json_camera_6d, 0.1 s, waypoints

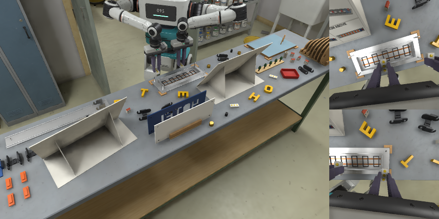R -51 -250 1404, 1 70 72, -92 29 -27, 21. L 104 -297 1449, 1 70 71, -92 29 -28, 21. Base. Camera 940, -1 -70 -71
{"right": {"position": [-0.051, -0.250, 1.404], "rotation": [0.395, 0.655, -0.644, -0.919, 0.286, -0.272], "gripper": 0.021}, "left": {"position": [0.104, -0.297, 1.449], "rotation": [0.402, 0.650, -0.645, -0.915, 0.293, -0.276], "gripper": 0.021}, "base": [0.000, 0.000, 0.000]}

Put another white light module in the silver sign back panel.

{"right": {"position": [-0.051, -0.250, 1.403], "rotation": [0.400, 0.653, -0.643, -0.916, 0.288, -0.278], "gripper": 0.000}, "left": {"position": [0.103, -0.298, 1.449], "rotation": [0.402, 0.654, -0.641, -0.916, 0.295, -0.273], "gripper": 0.000}, "base": [0.012, 0.001, 0.092]}
